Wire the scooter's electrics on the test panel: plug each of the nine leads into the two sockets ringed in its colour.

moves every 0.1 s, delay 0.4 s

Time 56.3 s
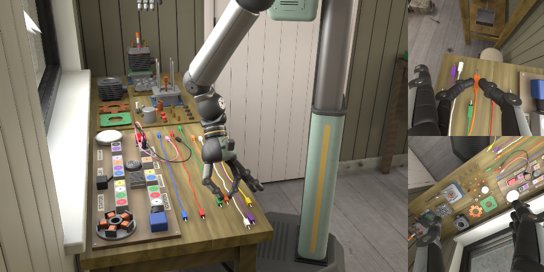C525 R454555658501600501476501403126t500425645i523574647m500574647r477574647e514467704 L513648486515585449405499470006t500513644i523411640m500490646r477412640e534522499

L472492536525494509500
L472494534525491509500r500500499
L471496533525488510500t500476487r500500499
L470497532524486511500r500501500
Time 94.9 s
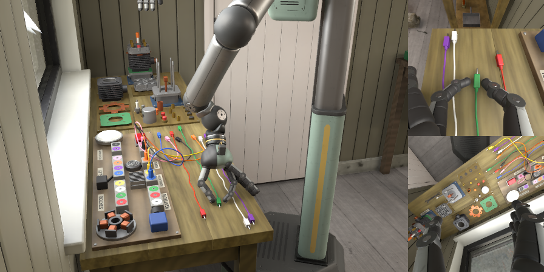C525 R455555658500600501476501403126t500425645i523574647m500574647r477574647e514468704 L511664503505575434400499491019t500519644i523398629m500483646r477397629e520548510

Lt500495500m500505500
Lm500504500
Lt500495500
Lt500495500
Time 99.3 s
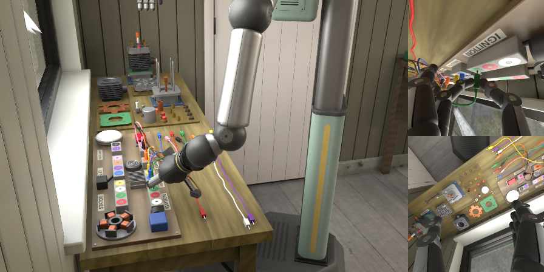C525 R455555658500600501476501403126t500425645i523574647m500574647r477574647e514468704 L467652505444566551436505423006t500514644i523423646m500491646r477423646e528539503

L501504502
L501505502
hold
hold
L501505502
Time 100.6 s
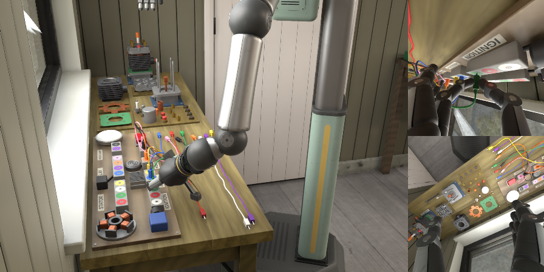C525 R455555659500600501476501403126t500425645i523574647m500574647r477574647e514468704 L467654505444565551436505423005t500513643i523423646m500490645r477422645e528543505

hold
L502505502
L502500501
L502498501
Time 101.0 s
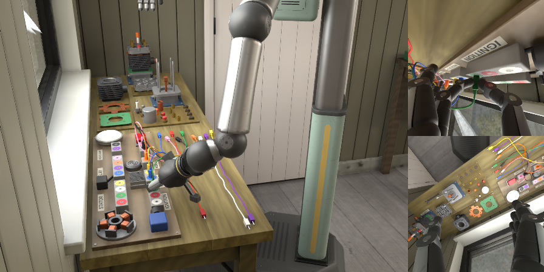C525 R455555659500600501476501403126t500425645i523574647m500574647r477574647e514468703 L467655505444565551436505423004t500512643i523423646m500490645r477422645e528546506

L502497501
hold
hold
Lt500481491i500501500m500531482r500501501
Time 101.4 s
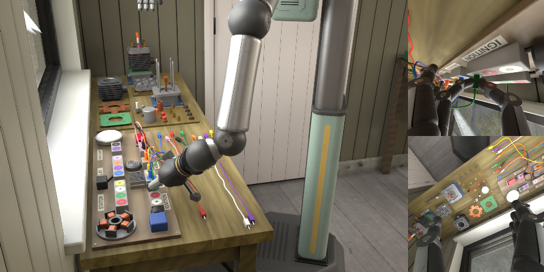C525 R454555658501600501476501403126t500425645i523574647m500574647r477574647e514468703 L467655505445566551436506423005t500512643i523423646m500490646r477422645e528543505

Lt500487495i500503501m500522489r500504502
Lt500491497i500502500m500515494r500502501
Lt500497499i500499500m500506498r500500499
Lt500500499m500501500r500498499
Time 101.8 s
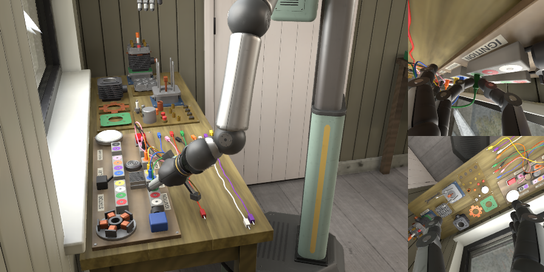C525 R454555658501600501476501403126t500425645i523574647m500574647r477574647e515468704 L467654505445566551436506423005t500513643i523423646m500490646r477422645e528541504

L502498500t500500499m500500499
L503495499t500500499m500500499
L508489494
L512483489499501499500t500500499i500498499m500501499r500498499
L513480484495504496500t500501500i500497498m500500499r500497498
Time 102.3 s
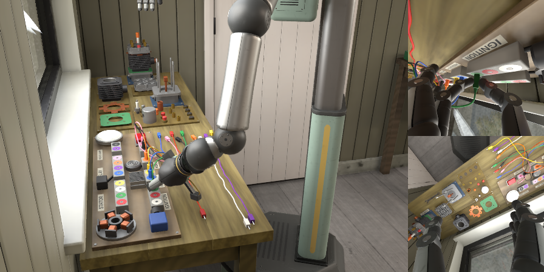C525 R454555658501600501476501403126t500425645i523574647m500574647r477574647e515468704 L467654505445566551436506423008t500514644i523423646m500489647r477424645e528541504

L510480484491507492500t500501501i500487493m500498500r500487493
L509482486489508490500i500484491m500497501r500483490
L507486492489509489500t500501501i500484490r500485491
L504489495488510489500t500501501i500487491r500489493
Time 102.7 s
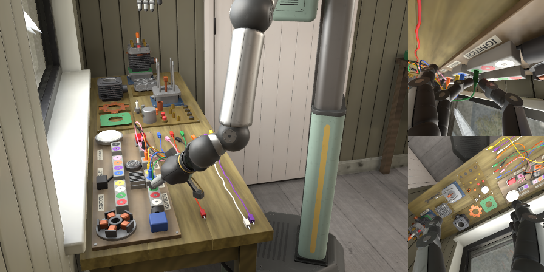C525 R454555658501600501476501403126t500425645i523574647m500574647r477574647e515468704 L470651502445567551436506424008t500514643i523423646m500488646r477422645e530537502

Re499501496 L503490495488510489500i500490492r500492494e500487500
L503490493485510488500r500494495e494488500
L506490492480513485500i500497497
L507489493476516485500i500497497r500497498
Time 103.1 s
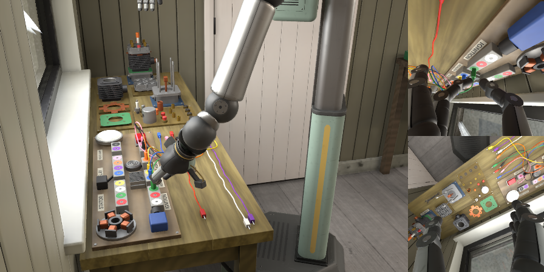C525 R454555658501600501476501403126t500425645i523574647m500574647r477574647e515468704 L474644496460580545428504430012t500515644i523408638m500486646r477407636e537521498

L512491498473518485500
L518495502470518486500
L523498505469518488500
L526501506472516491500
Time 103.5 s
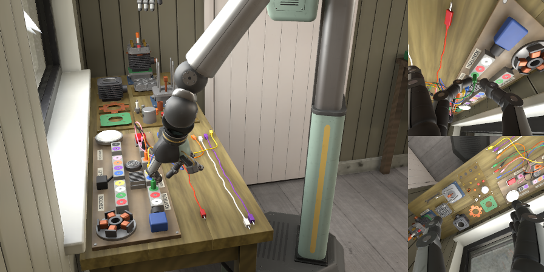C525 R454555658501600501476501403126t500425645i523574647m500574647r477574647e515467704 L475640492482593530418503442013t500516645i523400632m500486647r477399631e537516498

L533506507479512494500
L535513506487506497500
L530522504
L520526502499501500500
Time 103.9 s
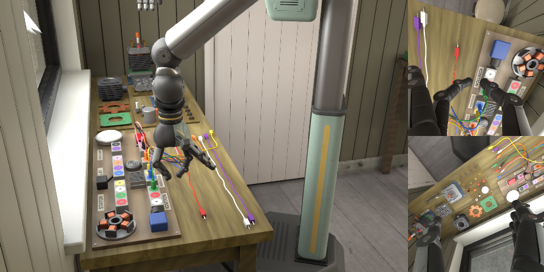C525 R454555658501600501476501403126t500425645i523574647m500574647r477574647e515467704 L483638491504600491406501465013t500516645i523400632m500486647r477397629e536516498

L512523501
L506516501500500500500
L502508501
hold
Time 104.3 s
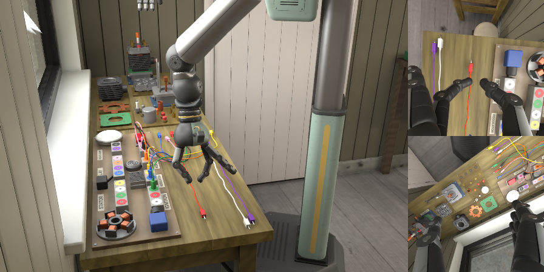C525 R454555658501600501476501403126t500425645i523574647m500574647r477574647e515467704 L496643493507595470403500477013t500516645i523400632m500486647r477397629e535517498

hold
hold
hold
L502505499494500499500t500501500m500499500
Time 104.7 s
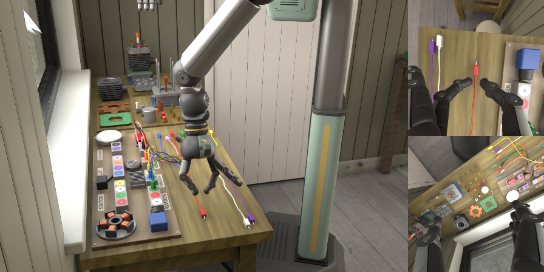C525 R454555658501600501476501403126t500425645i523574647m500574647r477574647e515467704 L499651493508595470403500477013t500516645i523400632m500486647r477397629e533520499

L503511497487500497500t500503500m500496500
L503517497481500496500
L502519496479500496500
L502520498480500497500m500499500
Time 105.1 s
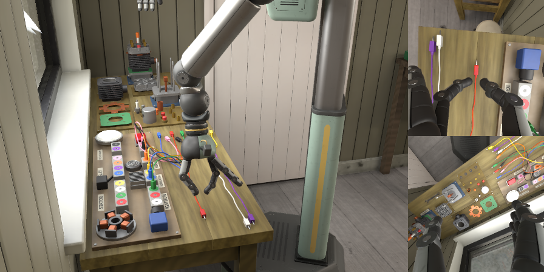C525 R454555658501600501476501403126t500425645i523574647m500574647r477574647e515467704 L499651493507595470403500477013t500516645i523400632m500486647r477397629e534520499

L502520500484500498500t500501500
L503517501491500499500
L502512500496500499500
L501506500
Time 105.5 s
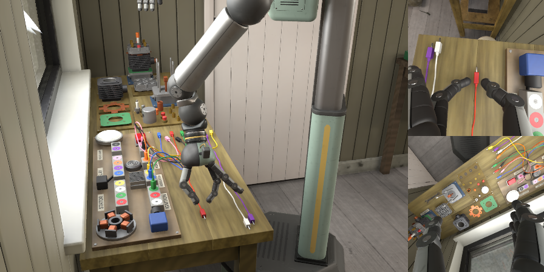C525 R454555658501600501476501403126t500425645i523574647m500574647r477574647e515467704 L500658490512584448403500478019t500519645i523400632m500482647r477397629e526535503

hold
hold
hold
L501503501t500498500i500497497m500503500
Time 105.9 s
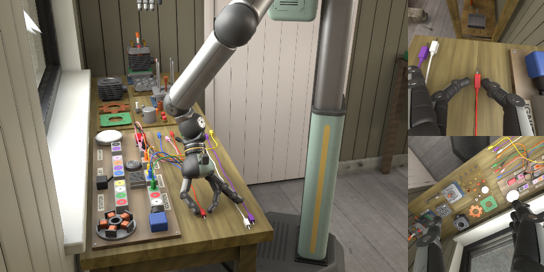C525 R454555658500600501476501403126t500425645i523574647m500574647r477574647e515467704 L500664490514575435402499478019t500519645i523400632m500482646r477396628e520547510

L501502501t500496500m500505500
hold
Lm500505500
Lt500496500m500505500
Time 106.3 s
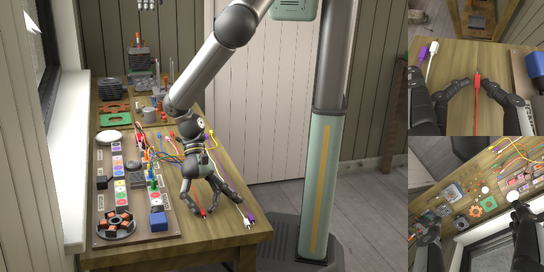C525 R454555658501600501476501403126t500425645i523574647m500574647r477574647e514468704 L500664490514575435403499478019t500519644i523400632m500482646r477396628e520547510

Lt500496500
Lt500495500
hold
L503501501t500494500m500503500
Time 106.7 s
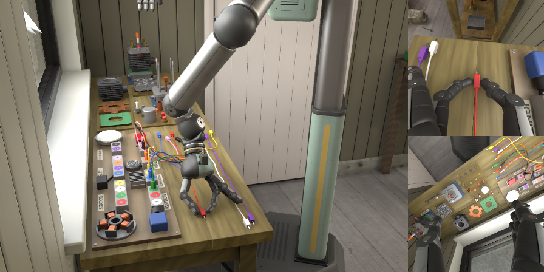C525 R454555658501600501476501403126t500425645i523574647m500574647r477574647e514468704 L500664490514575435402499478014t500518645i523401632m500486647r477396628e520547510

L501493501t500494498i500497497m500509497r500502502
L499483500502499500500t500484493i500500499m500524488r500505504
L496473499508497502500t500477488i500503502m500536478r500506505
L495468499515493504500t500482492i500506505m500527485r500506505
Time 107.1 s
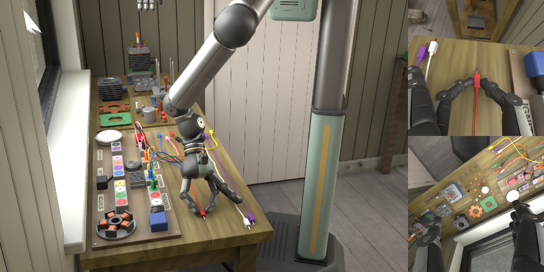C525 R454555658501600501476501403126t500425645i523574647m500574647r477574647e515467704 L499664490513575435402498478010t500517645i523401632m500489647r477396628e520547510

L493466499522490507500t500487494i500506504m500522489r500506505
L491467501527488509500t500484493i500504503m500525487r500506505
L489470502530488511500t500482491m500529483r500506505
L487474504530488512500t500479489i500504502m500532480r500507505
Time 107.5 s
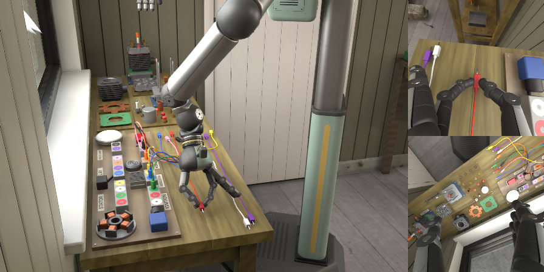C525 R454555658501600501476501403126t500425645i523574647m500574647r477574647e515467704 L498655489515582445404499473005t500513645i523407637m500490647r477402633e525536504

L485478505530487514500t500477488i500501501m500535477
L482482506529487516500t500475486i500501500m500538474r500503502
L480486505529487518500i500503501
L479491505528487518500i500503501
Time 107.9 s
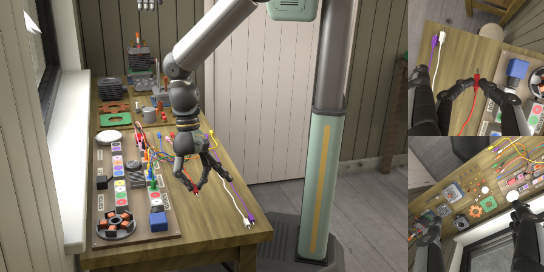C525 R454555658501600501476501403126t500425645i523574647m500574647r477574647e515467704 L493643491508598484411500455005t500513645i523411640m500490647r477408638e536515498

L478495504526488519500i500505503
L478498504523488519500i500506503
L481502504519490517500
L483505503515492515500
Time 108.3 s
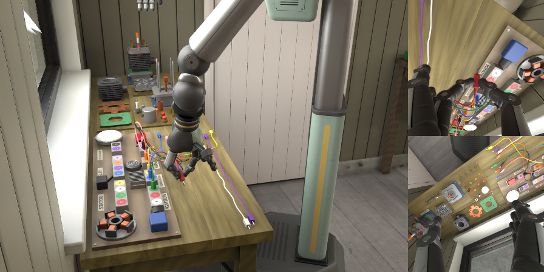C525 R454555658501600501476501403126t500425645i523574647m500574647r477574647e515467704 L485639494487597520420501440005t500513644i523414641m500490647r477413642e541508497

L484507503512493513500i500503501
L487512503510494511500
L490518504508495509500
L495519505505497506500
